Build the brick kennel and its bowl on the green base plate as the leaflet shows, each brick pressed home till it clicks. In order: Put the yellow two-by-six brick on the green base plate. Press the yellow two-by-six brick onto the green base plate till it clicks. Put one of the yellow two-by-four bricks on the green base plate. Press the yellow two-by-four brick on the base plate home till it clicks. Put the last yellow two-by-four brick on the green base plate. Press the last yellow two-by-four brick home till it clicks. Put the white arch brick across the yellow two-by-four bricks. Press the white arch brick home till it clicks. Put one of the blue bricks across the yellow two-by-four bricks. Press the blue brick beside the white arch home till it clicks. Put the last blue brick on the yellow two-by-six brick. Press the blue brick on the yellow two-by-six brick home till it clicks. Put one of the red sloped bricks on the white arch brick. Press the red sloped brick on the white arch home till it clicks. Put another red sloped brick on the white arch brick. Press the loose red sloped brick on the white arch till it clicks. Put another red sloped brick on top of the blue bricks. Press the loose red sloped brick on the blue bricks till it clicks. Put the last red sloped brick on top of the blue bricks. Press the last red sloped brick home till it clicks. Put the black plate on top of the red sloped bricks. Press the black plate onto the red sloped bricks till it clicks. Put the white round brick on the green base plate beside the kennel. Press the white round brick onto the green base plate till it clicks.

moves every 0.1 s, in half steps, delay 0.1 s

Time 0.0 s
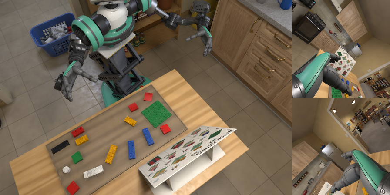C560 R431676365568510427427493432096t515488623i521606624m504606625r487607622l472604602e375747420 L558706447430502429429498570096t515512623i521394624m504394625r487393622l472396602e537757556

hold
R498494502e514504498 L500494500e503490507
R496482501e539506497 L498480502e508470515
R496464501e559498498 L497462504e507448521
R497450504e567484499 L497450504e505434521
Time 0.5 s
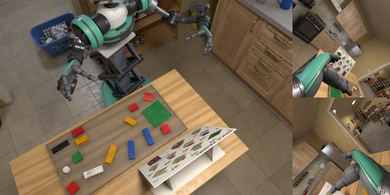C560 R430672365568510427428493432096t515488623i521606624m504606625r487607622l472604602e382747419 L557702448430502429429498570096t515512623i521394624m504394625r487393622l472396602e538751558

R497442504e569472500 L500442502e505428517
R500446500e565468501 L500444500e504432513
R500450498e556468505 L500450500500500500500e502438511
R502458498e547470512 L500458498e498444510
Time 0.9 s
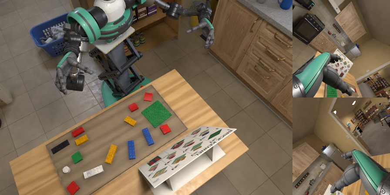C560 R430660366568510427428492431096t515488623i521606624m504606625r487607622l472604602e395740419 L557690448430502429429498570096t515512623i521394624m504394625r487393622l472396602e539737561

R500458498e546468514 L500458498e499446508
R500460498e548468514 L502460500e497448508
R500460500e554468517 L502462500e499448508
R502464500e559472522 L502466500e497450508
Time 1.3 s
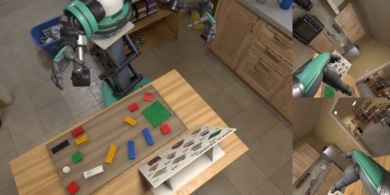C560 R430652366568510427428492431096t515488623i521606624m504606625r487607622l472604602e405733422 L557681448430502429429498570096t515512623i521394624m504394625r487393622l472396602e539726562

R502474498e562478531 L502476498e496456510
Re558490528
hold
hold
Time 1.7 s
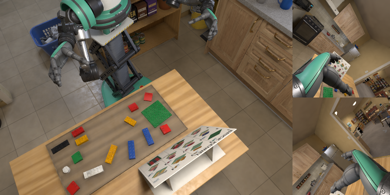C560 R431649366568510427428492431096t515488623i521606624m504606625r487607622l472604602e416731427 L558679448430502429429498570096t515512623i521394624m504394625r487393622l472396602e538720564

R500498498
hold
hold
B505498497
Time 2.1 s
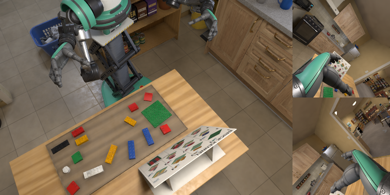C560 R431649365568510427428492431096t515488623i521606624m504606625r487607622l472604602e416731427 L558679447430502429429498570096t515512623i521394624m504394625r487393622l472396602e538720563

B513494491
B522489484
B529486479
B534483476
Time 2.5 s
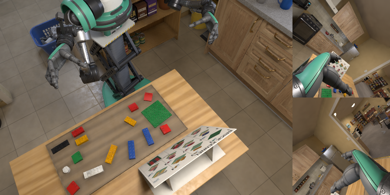C560 R428648359565510425425492434096t515488623i521606624m504606625r487607622l472604602e415731420 L558678436427502432432498573096t515512623i521394624m504394625r487393622l472396602e543720551

B536483476
B533484477
B528487480
B520490485
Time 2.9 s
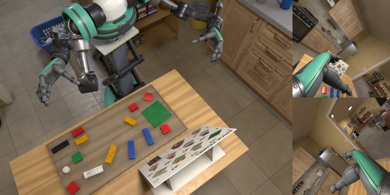C560 R423649343560510420421492439096t515488623i521606624m504606625r487607622l472604602e414731407 L558679412423502437437498577096t515512623i521394624m504394625r487393622l472396602e550720530

B512494492
hold
hold
hold
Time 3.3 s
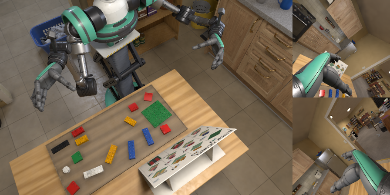C560 R421649341559510420420492441096t515488623i521606624m504606625r487607622l472604602e414731404 L557679407422502438438498578096t515512623i521394624m504394625r487393622l472396602e551720525

hold
hold
hold
hold
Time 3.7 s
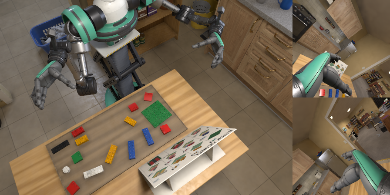C560 R421649341559510420420492441096t515488623i521606624m504606625r487607622l472604602e414731404 L557679408422502438438498578096t515512623i521394624m504394625r487393622l472396602e551720525

hold
hold
Rm500499500
Ri498500500m500485500r500492501l500499501
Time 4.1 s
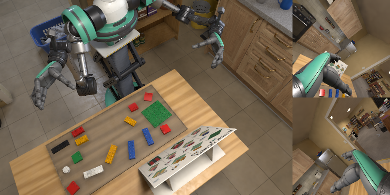C560 R421648342559510420420492441096t515488623i521606624m504606625r487607622l472604602e414731404 L557678408422502438438498578096t515512623i521394624m504394625r487393622l472396602e551720525

Ri496500500m500453485r500462496l502480507
Ri495500500m501445465r502437471l505448498
Rm502457453r502446450l507437471
Ri498500500m502482464r502473451l505458452
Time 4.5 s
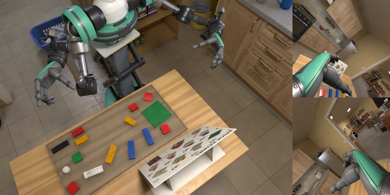C560 R421648341559510420420492441074t515488623i516605624m505549593r489545595l477553600e414731404 L557678408422502438438498578096t515512623i521394624m504394625r487393622l472396602e551720525

Rr501495472
Rm501499494l500500482
hold
Rr500500498l501500498 L504504508500498500500
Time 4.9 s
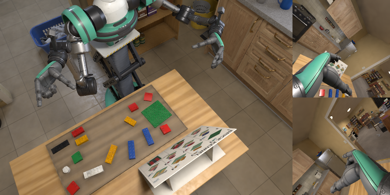C560 R421648341559510420420492441072t515488623i516605624m506544575r490540567l478539561e414731404 L557678408422502438438498578096t515512623i521394624m504394625r487393622l472396602e551720525

L513510525500496500500
Rr500500499 L526520549500490500500
L539528572500486500500
L546536586500484500500
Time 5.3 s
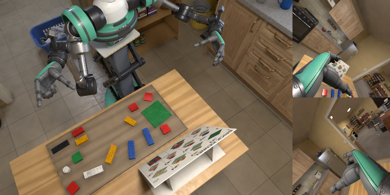C560 R421649341559510420420492441072t515488623i516605624m507544575r490540566l479539560e414731404 L562682416426502433433498574096t515512623i521394624m504394625r487393622l472396602e550722535

L550538592500484500500
L550538592500482500500
L550538590500482500500
L550540590500482500500
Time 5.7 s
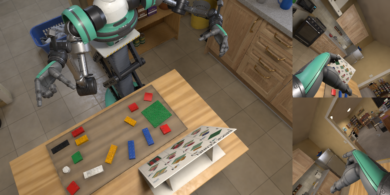C560 R421648341559510420420492441072t515488623i516605624m507544575r490540566l479539560e414731404 L573690435436503424424498564096t515512623i521394624m504394625r487393622l472396602e545724554

L550540590500484500500
L550540592498482500500
L550540592498482500500
L550540590500482500500
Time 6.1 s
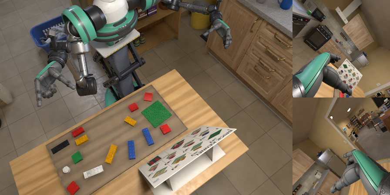C560 R421648341559510420420492441072t515488623i516605624m507544575r490540566l479539560e414731404 L583699454446503416416498554096t515512623i521394624m504394625r487393622l472396602e535728566

L550538588500484502500
L544534578500486502500
L533528562500488500500
L520516539500492500500
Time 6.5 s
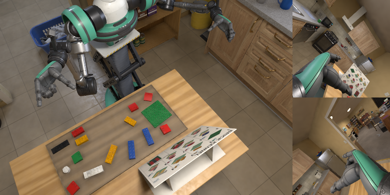C560 R421648341559510420420492441072t515488623i516605624m507544575r490540566l479539560e414731404 L592705469455503411410498545096t515512623i521394624m504394625r487393622l472396602e527732570

L509508516
hold
hold
hold
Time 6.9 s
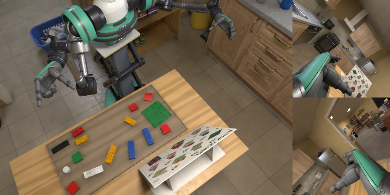C560 R421648341559510420420492441072t515488623i516605624m507544575r490540566l479539560e414731404 L594706471457503410410498543096t515512623i521394624m504394625r487393622l472396602e526732571

R502500500500500502500
R512502495499496512500
R531506487497492530500
R555516478496486550500
R575530471495478570500
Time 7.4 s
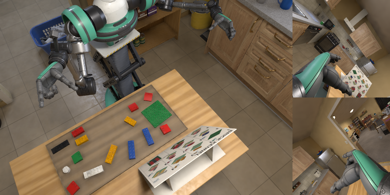C560 R426650340560517422424480438072t515488623i516606624m507544575r490540566l479539560e410731404 L594706471457502410410498543096t515512623i521394624m504394625r487393622l472396602e526732571

R594550466492472586500
R604578463491466600500
R608612463493460610500e404490506
R600642465493452616500
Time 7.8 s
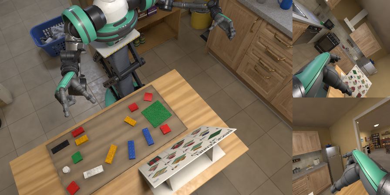C560 R445664333553551432465440428072t515488623i516606624m507544575r490540566l479539560e394730405 L594706471457502410410498543096t515512623i521394624m504394625r487393622l472396602e526732571

R583672470493448616500
R559692477495446612500
R533704485497444604500e409454510
R504702492500444594500e416444508
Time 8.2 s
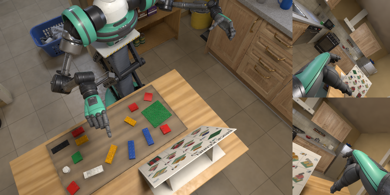C560 R459701328520580443544441433072t515488623i516606624m507544575r490540566l479539560e375724407 L594706471457502410410498543096t515512623i521394624m504394625r487393622l472396602e526732571

R478690497502448582500e430442507
R460668502503454570500e444446505
R450644506503460558500e456450504
R450614506504468546500e468456501
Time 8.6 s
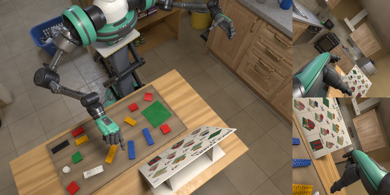C560 R453739328493584446588480457072t515488623i516606624m507544575r490540566l479539560e363713408 L594706471457502410410498543096t515512623i521394624m504394625r487393622l472396602e526732571

R456580504503476532500
R470550503501486520500
R486522501502494508500
R496504502502498502500
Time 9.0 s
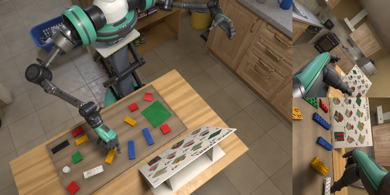C560 R445754329483582445596500471072t515488623i516606624m507544575r490540566l479539560e360708408 L594706471457502410410498543096t515512623i521394624m504394625r487393622l472396602e526732571

hold
hold
R500500500
Rt500506501i500495501
R500506498t500511501i500489501
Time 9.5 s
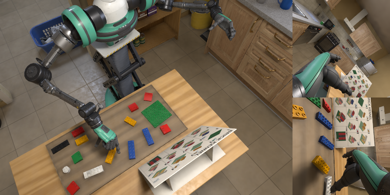C560 R444754329484582445596500471070t515489623i516604624m507544575r490540566l479539560e360707408 L594706471457502410410498543096t515512623i521394624m504394625r487393622l472396602e526732571

R502534498t500511501i500489501
R502560500t500513500i500488500
R500560500t500513500i500486500
R500542500498500500500t500509500i500494500
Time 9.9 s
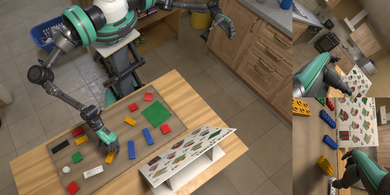C560 R445764329483582446596500471046t515505624i516588625m507544575r490540566l479539560e361713409 L594706471457502410410498543096t515512623i521394624m504394625r487393622l472396602e526732571

R500520500t500507500i500493500m500500499r500500499l500500499
Rt500502500i500498500m500499500r500501500
R498500500t500503500i500496500r500501500
Rt500511499i500489499m500500498r500500498l500501498
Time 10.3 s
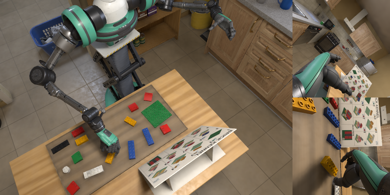C560 R445766329484582445596500471037t515511624i516582625m507543574r490541566l479539559e362714410 L594706471457502410410498543096t515512623i521394624m504394625r487393622l472396602e526732571

R500500500t499500500i500498500m499500500r500499500l500500501
Rt500499500i500502500r500500501l500500501
Rm500500501
hold
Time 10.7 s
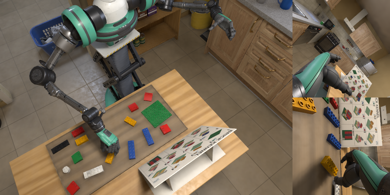C560 R445766329483582445596500471034t515513624i516581625m506543574r490540566l478539560e362714410 L594706471457502410410498543096t515512623i521394624m504394625r487393622l472396602e526732571

R500502500
R506510502502500500500
R510522504
R508526504
R504526502
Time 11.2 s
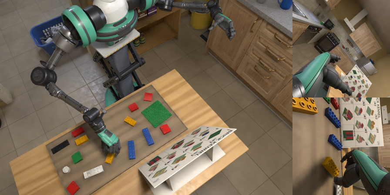C560 R446770329483582446596500471035t515512624i516581625m506543574r490541566l478539560e363717410 L594706471457502410410498543096t515512623i521394624m504394625r487393622l472396602e526732571

R500524500
R498522500
R500516500
R500510500
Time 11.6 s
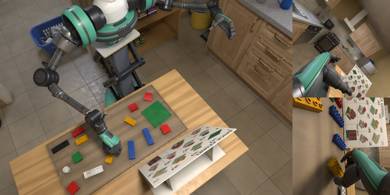C560 R446774329483582445596500471035t515512624i516581625m506543574r490541566l478539560e364719411 L594706471457502410410498543096t515512623i521394624m504394625r487393622l472396602e526732571

R500504500
hold
R500500500
hold
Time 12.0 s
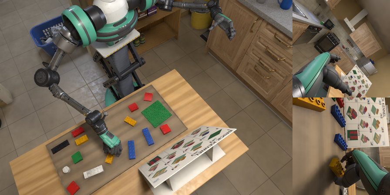C560 R446775329483582445596500471035t515512624i516581625m506543574r490541566l478539560e365719411 L594706471457502410410498543096t515512623i521394624m504394625r487393622l472396602e526732571

Rt500504500i500497500
Rt500506500i500495500
hold
Rt500504500i500496500
Rt500504500i500496500
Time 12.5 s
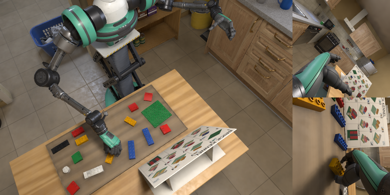C560 R446775329483582445596500471026t515518624i516576625m506543574r490541566l478539560e365719411 L594706471457502410410498543096t515512623i521394624m504394625r487393622l472396602e526732571

Ri499496500
Rt499504500i499496500
Rt500504500i500496500
Rt500504500i500496500
Rt500504500i500496500
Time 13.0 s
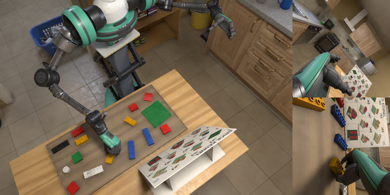C560 R446775329483582445596500471019t515523624i515571625m506543574r490541566l478539560e365719411 L594706471457502410410498543096t515512623i521394624m504394625r487393622l472396602e526732571

Rt500504500i500496500
Rt500501500i500496500
Rt500506499i501494499m500500499r500500499l501500499
Rt501514496i502487496m500500497r500500497l501500497
R500496500t502520494i503481494
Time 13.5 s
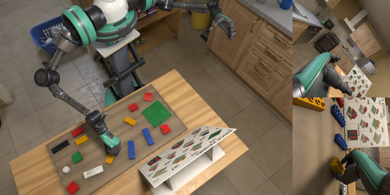C560 R446775329483582445596500471015t515525624i515568625m506543573r490540565l479539559e365719411 L594706471457502410410498543096t515512623i521394624m504394625r487393622l472396602e526732571

R502478502m500500497r500500497
R510456506500502500500t501520494i502481494m500500497r500500497l501500497
R535446524500508498500m500500497
R560446543500516500500m500500497r500500497
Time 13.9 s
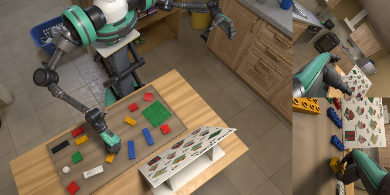C560 R449768331483582446595500469014t515527624i515567625m506544569r490540561l479539555e365719410 L594706471457502410410498543096t515512623i521394624m504394625r487393622l472396602e526732570

R578458556500520500500t502519495m500500497r500500497l500500498
R585468560500522500500
R589478562500522500500m500500497r500501497l500500498
R589484562500522500500
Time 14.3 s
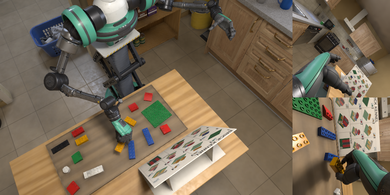C560 R466761343475582449589500455014t515526624i515567625m507544566r490540559l479539553e378730410 L594706471457502410410498543096t515512623i521394624m504394625r487393622l472396602e526732571

R589488562500522500500
R589492562500524500500m500501498r499501499l500501499
R591496564498524500500
R591500564498522502500
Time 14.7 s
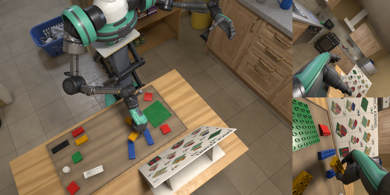C560 R484759357467582454581500441014t515526624i515567625m507544563r490541557l479540552e400738412 L594706471457502410410498543096t515512623i521394624m504394625r487393622l472396602e526732571

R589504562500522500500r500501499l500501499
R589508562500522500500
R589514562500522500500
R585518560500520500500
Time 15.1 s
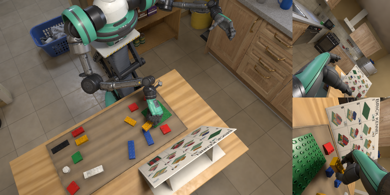C560 R502761370459582460570500429014t515526624i515567625m507545563r490542556l478541551e423740417 L594706471457503410410498543096t515512623i521394624m504394625r487393622l472396602e526732571

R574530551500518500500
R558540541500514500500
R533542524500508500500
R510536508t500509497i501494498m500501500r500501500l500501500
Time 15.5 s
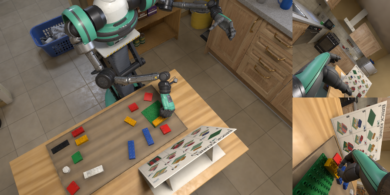C560 R515768379455582464562500422000t517541621i517552621m507544563r490542556l478541551e437739424 L594707471457502410410498543096t515512623i521394624m504394625r487393622l472396602e526732571

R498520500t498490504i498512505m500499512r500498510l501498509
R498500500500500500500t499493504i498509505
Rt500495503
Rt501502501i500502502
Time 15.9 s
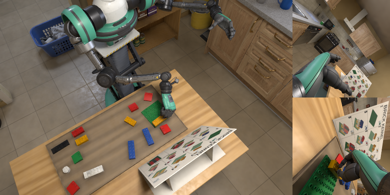C560 R515768379455581464562499421002t514535624i516560625m507543574r490540565l479539559e437739424 L594706472457502410410498543096t515512623i521394624m504394625r487393622l472396602e526732571

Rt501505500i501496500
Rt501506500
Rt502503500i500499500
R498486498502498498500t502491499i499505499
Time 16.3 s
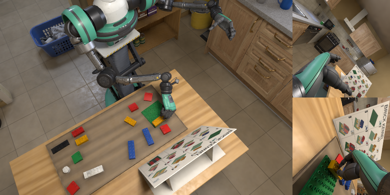C560 R515768379455581464562499421000t514537625i516560626m507543575r490540566l479539560e437739424 L594706472457502410410498543096t515512623i521394624m504394625r487393622l472396602e526732571

R496468498506496494500t502483499i499512499
R492460496513492489500t501478499i499517499
R488464495521486481500t500484500i500515500e467504480
R486472493525484477500t499492500e454498466
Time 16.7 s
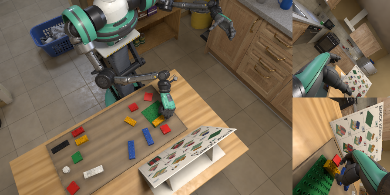C560 R514762378463588469566501425028t516517624i515576625m507544575r490540566l479539560e433739422 L594707471457502410410498543096t515512623i521394624m504394625r487393622l472396602e526732571

R484478493527484477500e452494462
R486486493529484479500
R486490493531484479500
R488492493531484479500
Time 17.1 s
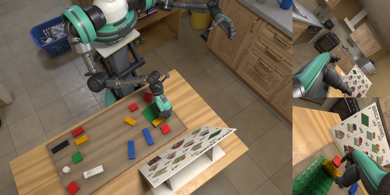C560 R512759378480597485575505434032t515514624i515579625m507544575r490540566l479539560e424739417 L594706471457502410410498543096t515512623i521394624m504394625r487393622l472396602e526732570

R486492493531484481500
R486496493533484481500
R486498491533486483500
R488500491533486483500
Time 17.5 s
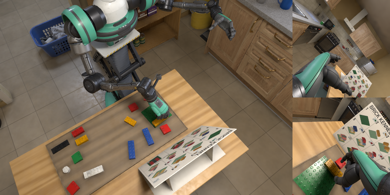C560 R509758377494600506583508444032t515514624i515579625m507544575r490540566l479539560e420740416 L594706471457502410410498543096t515512623i521394624m504394625r487393622l472396602e526732571

R488502491535486486500
R488504491535486486500
R488504493535486488500
R488506493533488489500
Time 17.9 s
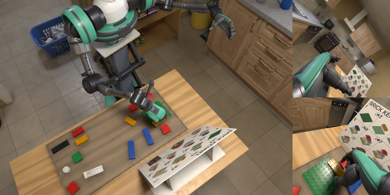C560 R507759376502595530589512456032t515514624i515579625m507544575r490540566l479539560e419740415 L594706471457502410410498543096t515512623i521394624m504394625r487393622l472396602e526732571

R490510494530488491500
R492512494528490491500
R492516494526490493500
R494524496520492495500
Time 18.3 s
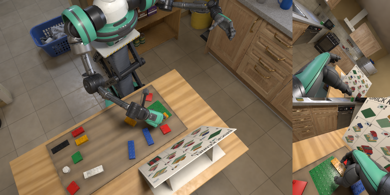C560 R506761376504587549593515466032t515514624i515579625m507544575r490540566l479539560e421738413 L594706471457502410410498543096t515512623i521394624m504394625r487393622l472396602e526732571

R496530498512496497500
R498526500
R498512500502500500500
hold
